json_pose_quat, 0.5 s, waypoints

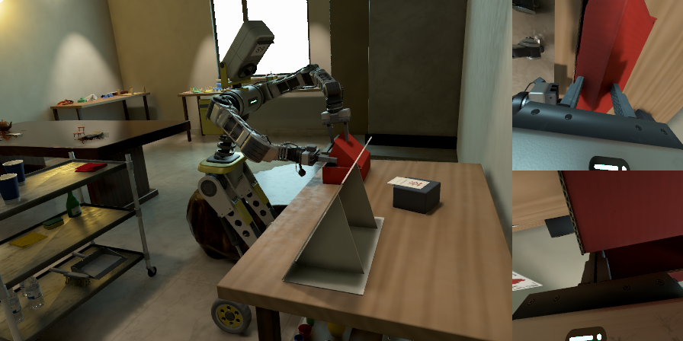R 489 -136 102, 99 -3 -11, 3 100 -3, 2. L 496 -37 161, 13 -1 -99, 99 -5 13, 50. Base. Camera 735 -1606 537, -35 89 -30, 94 34 -8
{"right": {"position": [0.489, -0.136, 0.102], "rotation": [0.665, 0.002, 0.746, -0.020], "gripper": 0.002}, "left": {"position": [0.496, -0.037, 0.161], "rotation": [0.047, 0.722, 0.689, 0.042], "gripper": 0.050}, "base": [0.000, 0.000, 0.000]}

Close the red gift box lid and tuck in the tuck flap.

{"right": {"position": [0.488, -0.136, 0.102], "rotation": [0.665, 0.000, 0.746, -0.018], "gripper": 0.000}, "left": {"position": [0.504, -0.037, 0.155], "rotation": [0.085, 0.719, 0.685, 0.078], "gripper": 0.038}}
